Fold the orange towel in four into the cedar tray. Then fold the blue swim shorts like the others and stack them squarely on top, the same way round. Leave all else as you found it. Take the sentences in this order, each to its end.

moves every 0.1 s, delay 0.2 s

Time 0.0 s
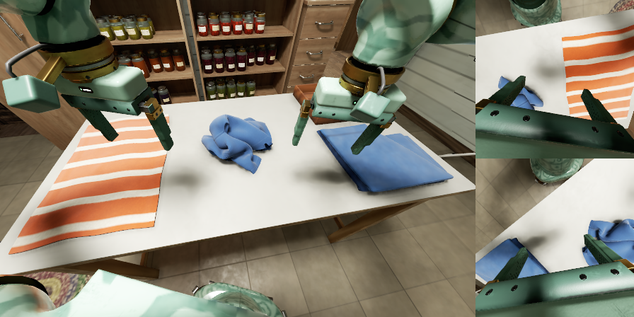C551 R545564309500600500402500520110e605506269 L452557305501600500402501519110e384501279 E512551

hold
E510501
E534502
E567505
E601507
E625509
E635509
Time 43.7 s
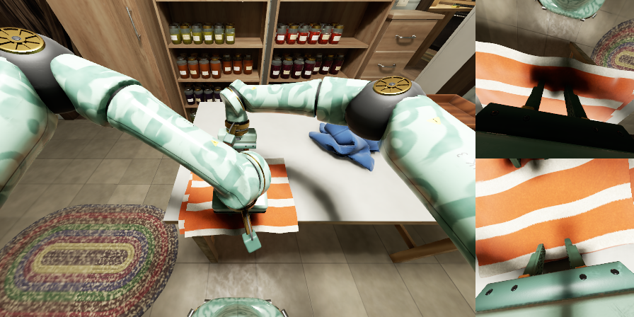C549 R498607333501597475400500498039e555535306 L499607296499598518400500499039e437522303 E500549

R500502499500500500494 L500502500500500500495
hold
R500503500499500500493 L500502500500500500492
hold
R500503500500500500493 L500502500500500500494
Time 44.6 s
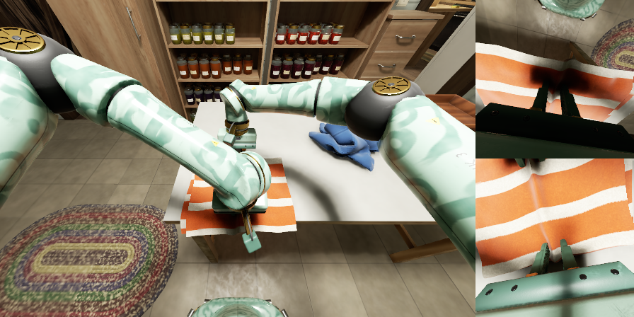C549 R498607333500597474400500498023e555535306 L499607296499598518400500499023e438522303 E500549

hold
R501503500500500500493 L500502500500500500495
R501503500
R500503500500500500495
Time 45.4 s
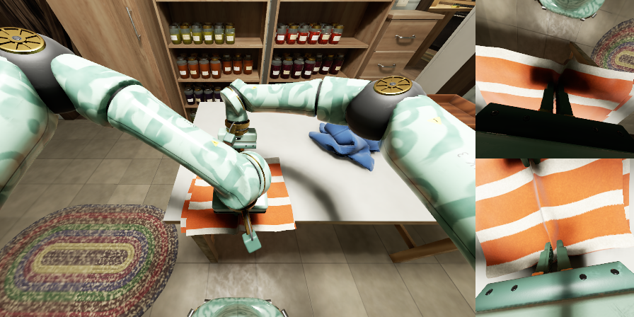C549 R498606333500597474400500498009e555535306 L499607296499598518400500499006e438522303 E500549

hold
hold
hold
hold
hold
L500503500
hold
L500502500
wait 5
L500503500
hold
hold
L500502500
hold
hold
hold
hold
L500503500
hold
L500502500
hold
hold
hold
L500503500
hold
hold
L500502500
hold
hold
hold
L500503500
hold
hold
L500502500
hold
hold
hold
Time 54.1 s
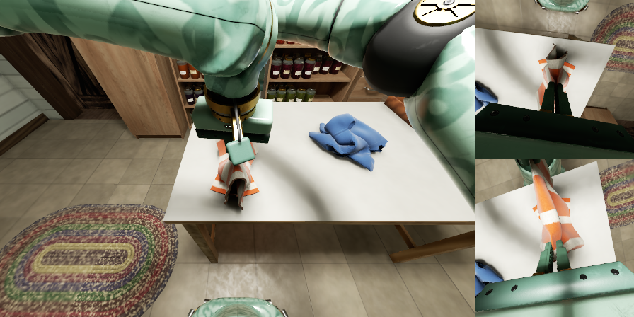C549 R499567342499597475400500505008e547514300 L497563307502599517401500510004e426500293 E500549

hold
hold
hold
hold
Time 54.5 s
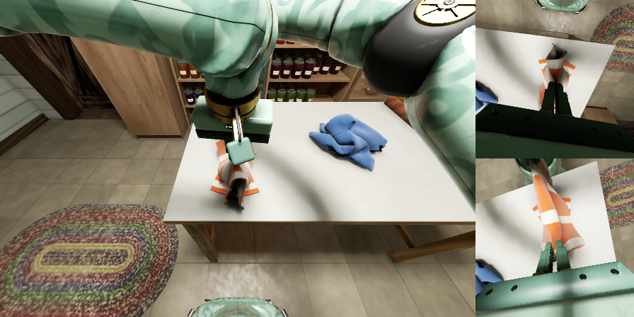C549 R499567342499597475400500505008e547514300 L497563307502599517401500510004e426500293 E500549

hold
hold
hold
hold
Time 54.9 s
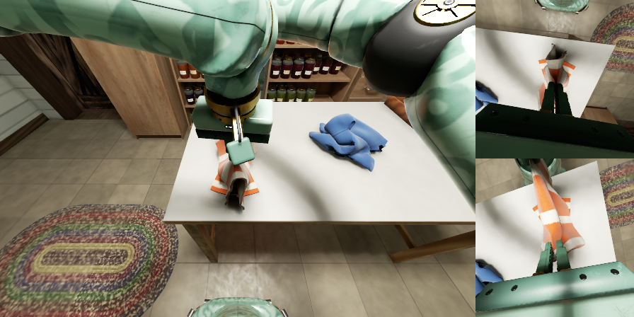C549 R499567342499597475400500505008e547514300 L497563307502599517401500510004e426500293 E500549

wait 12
R500502501501500500500 L500503501501500500500
R499505504502500500500 L500506503501499500500
R498509508503500500500 L501511505502498500500
R497511510505500500500 L501514507503498500500
R497513510505500499500 L500516508503498500500
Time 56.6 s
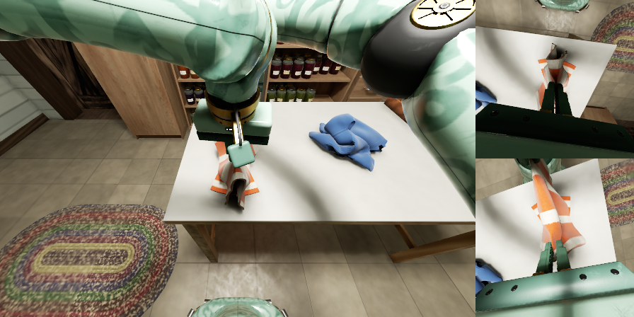C549 R499568343499597476400500505008e547514300 L497565308501598518400500509004e426501293 E500549

R498513509505500499500 L500516508503498499500
R498513509506499500500 L500515508503498499500
R499513509506499500500 L500515507503497499500
R499513509505499500500 L501516507503497500500
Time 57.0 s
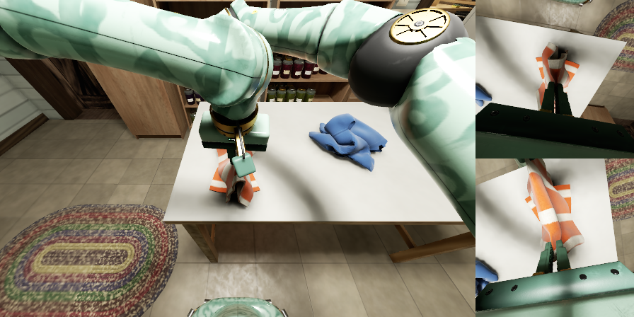C549 R498573347500598482400501505008e545517301 L497571311501598522400500506004e427504295 E500549

R499514509504499500500 L500516507503498500500
R499514509504498500500 L500516507502498500500
R499514509504498500500 L500515507502498499500
R499514508504498500500 L500516507503498500500e503512506
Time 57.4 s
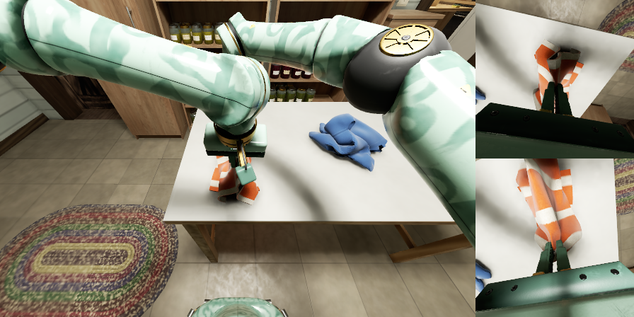C549 R498580351500599489400500503008e545520302 L497579315500597526400500502004e428508297 E500549

R500515507504499500500 L500516507503498500500e503513505
R500515508504499500500 L501516507503498500500
R500514507505498500500 L501515506503499499500
R499517506504498500500 L500517505503499499500
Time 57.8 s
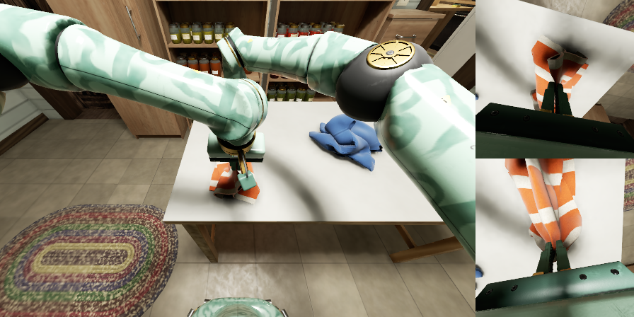C549 R497586355500600495400500500008e545525302 L497586318499596529400499500004e429513299 E500549

R499516507503500500500 L500516506
R499515505502500500500 L500515505502500500500
R499512504503500500500 L500513504502500500500
R499510503 L500510502502500500500
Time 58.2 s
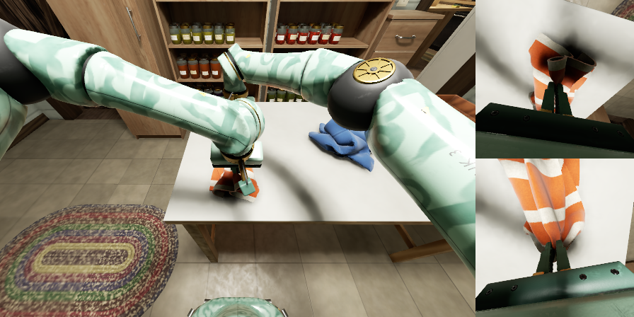C549 R497593357500600499400500499008e544529303 L497593321500595532400500499004e430517301 E500549

R499507502 L500506501
L500503500
hold
hold
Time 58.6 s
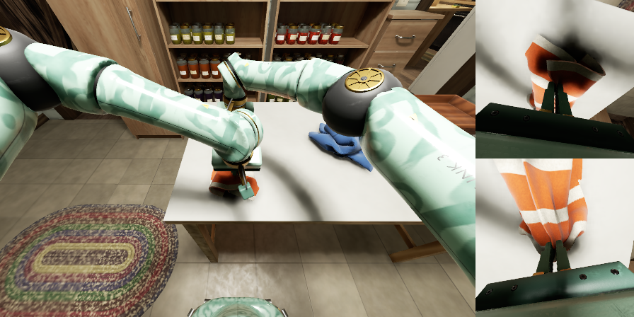C549 R497598359500600501400500499008e543531303 L497598322499594534400500499004e431520302 E500549

hold
R500500500500500500522 L500499500500499500526
hold
hold
L500500499
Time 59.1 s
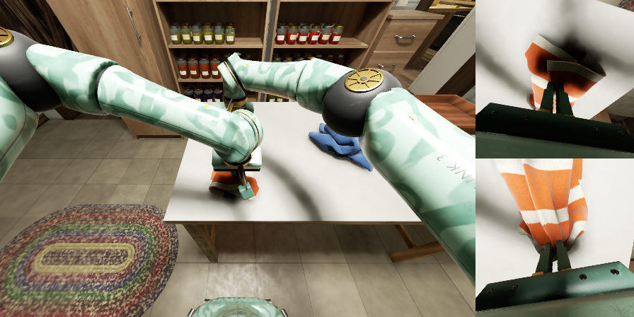C549 R497598359500600501400500499022e543532303 L497598322499594534400500498021e431521302 E500549

hold
hold
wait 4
R500490499500500500503 L499490498499500500503
R501481499501500500508 L499480497498501500508
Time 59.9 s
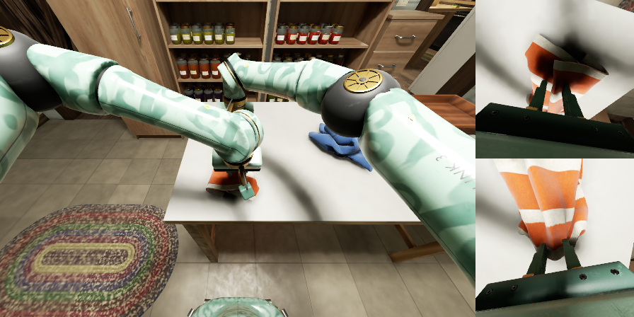C549 R497598359500600501400500499030e543532303 L497598322499594534400500498030e431521302 E500549

R503471499 L497470497497501500500
R505467498500499501500 L495467497495500500500
R508471498500499501500 L490471498495500500500
R513479497501500500500 L485479500495500500500
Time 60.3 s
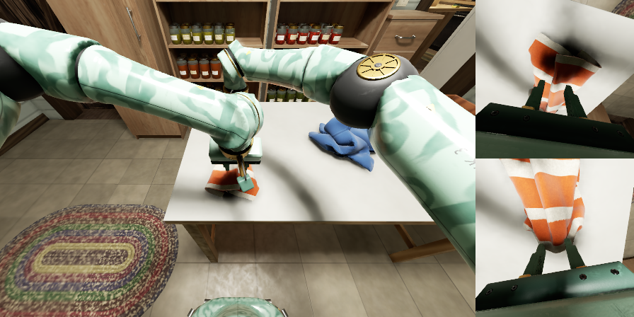C549 R497591359500600502400500499038e544527303 L497591321500595532400500499038e429516301 E500549

R522485496 L475485502495500500500
R531487495501500500503 L466487504494500500500
R538489494 L460489506494500500500
R541490492501500500500 L459491507495500500500
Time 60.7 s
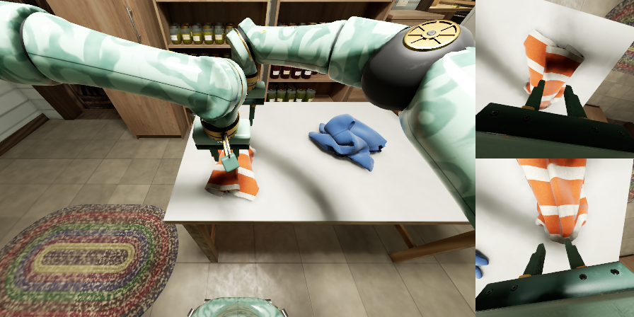C549 R503581358500600503400500498038e552520303 L490581321500597525400500499038e421511297 E500549

R538491491 L461492509495500501500
R532492489501500500503 L467492511495500501500
R524493485501500500500 L476493517495499501500
R518493480502500499500 L483493522496499500500
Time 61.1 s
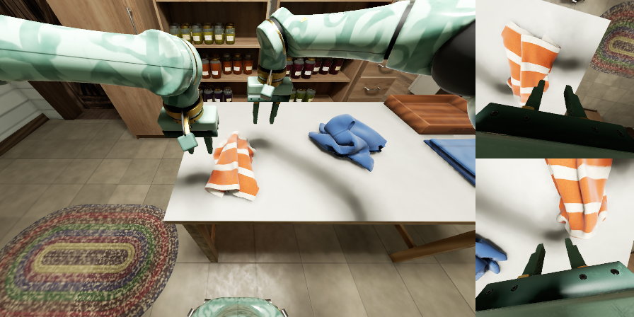C549 R519577355499600505400499498040e570514301 L474577324501599517400501499038e406512292 E500549

R513495476 L488494526497500500500
R509496476501500500500 L492495528498500500500
R505496480501500500500 L495497524498500501500
R503497485 L498498518
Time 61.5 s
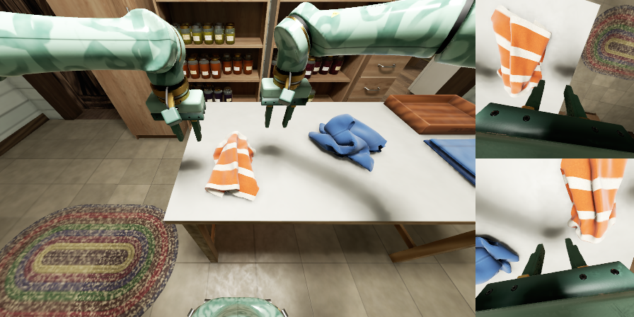C549 R527575348500600508400500498041e582510297 L465575333501599511400501499038e403514291 E500549

R501499491 L499499509
hold
hold
hold
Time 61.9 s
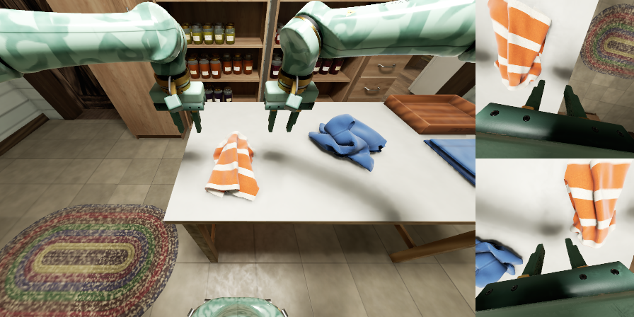C549 R528574342500600509400500498041e587508294 L464574340500600509400500499038e406515293 E500549

R500500500499504501500 L501500501500503500503
R499500500499508501500 L503500503501507499500
R498501501498513501500 L504501505501511499500
R497503501496516502503 L505502507501514499505
R496504502496518503500 L506504507502515499500
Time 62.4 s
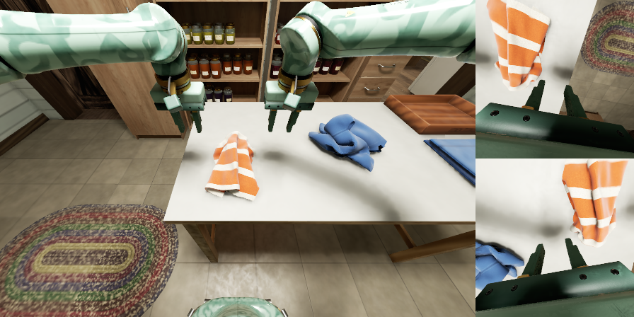C549 R528574342499600508400499503041e587508294 L464574341501600509400500503038e406516293 E500549

R496504502496519503500 L506504507502515499500
R496503502496518502500 L506504507502516499500
R496504501496518502500 L506504507501516499500
R496505501497518502500 L506505506501515500500
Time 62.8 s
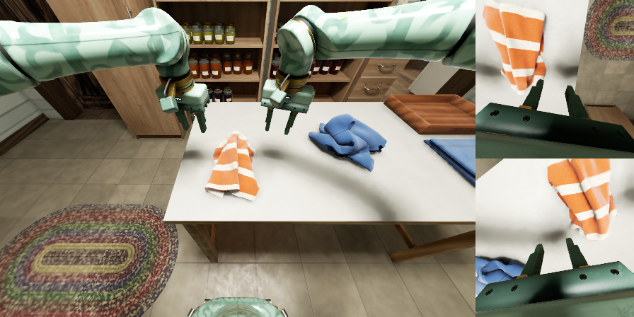C549 R527576343497600503404497529044e585511296 L466576344504599511403501524043e407520295 E500549

R496505502497518503503 L506505506502515499503
R496505502496518503500 L506505505502515499500
R496506501496518502500 L505505505502515499500
R495506501496519502500 L505506505502516499500
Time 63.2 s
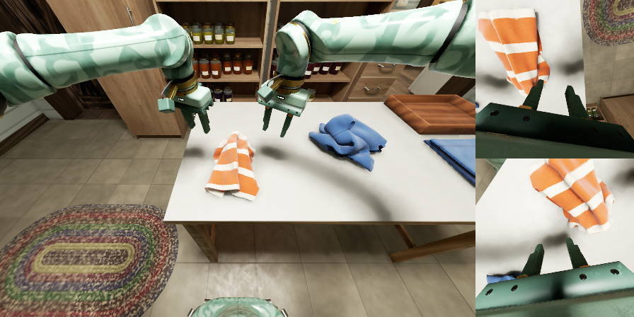C549 R525578344494600499415496553047e583513298 L469578347507599511411501545046e409524297 E500549

R495506501497519502500 L506506505502516499500
R495506501497518503500 L506506505502515499500
R495506501496518503503 L506506504502515499504
R495507501496518502500 L505507504501515499500
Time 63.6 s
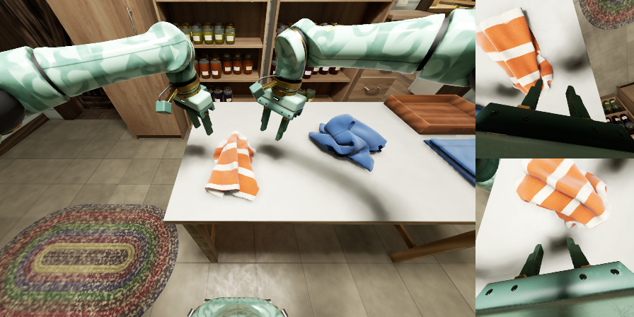C549 R523581344490599495433497574047e582516299 L471580350511599511424501565046e410529298 E500549

R495507502497518502500e498503502 L506507503501515499500
R495507502498518503500e502504501 L506507503502515498500
R495507501499518504500 L505507503502516497500
R494508501500518504500 L505507503502516496500
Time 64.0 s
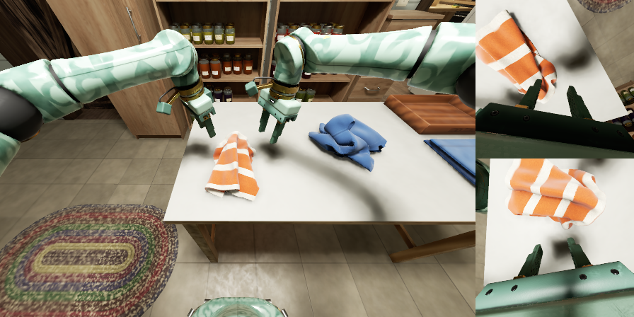C549 R521583345485599493455500589050e582519300 L473583352514598510440501580050e412533299 E500549

R494508501500519504500 L506508502501516496500
R494510501500519504500 L506510502501516496500
R494510501500518504500 L506510503502516496500
R494510500500518504500 L506510502502516496500
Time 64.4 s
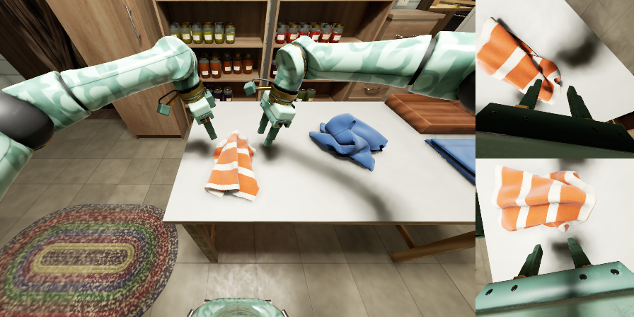C549 R519586345478598497480499598050e585521300 L475586353521597508460501592050e412538300 E500549

R494510501500518504500 L505510502502516496500
R494510501500517503500 L505510501501514497500
R494509500499514503500 L504509501501512497500
R496506500500511502500 L503506501501509498500
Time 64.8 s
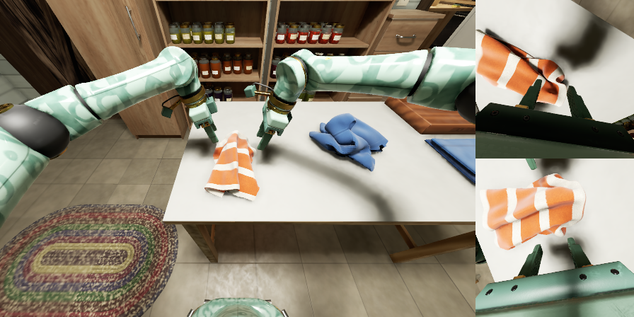C549 R516591346473596503507499600050e587525300 L478591354528596504483501599050e414544300 E500549

R497504500500508502500 L502504500501506498500
L502501499501503499500
hold
hold
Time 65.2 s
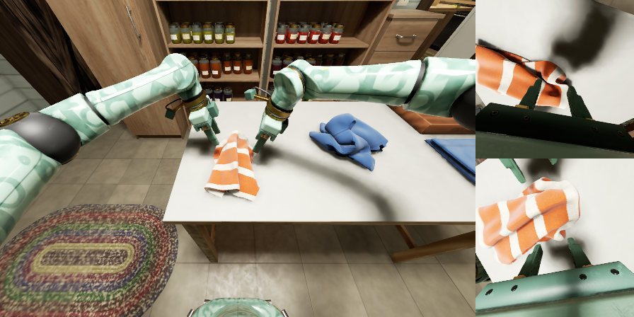C549 R514594346470595507524500597050e588527300 L479594354531595500497500600050e415548300 E500549

hold
R499504502 L498504501
R498508504500500500505 L495508501500500500505
R497514504 L494514501
R496517504 L495517501
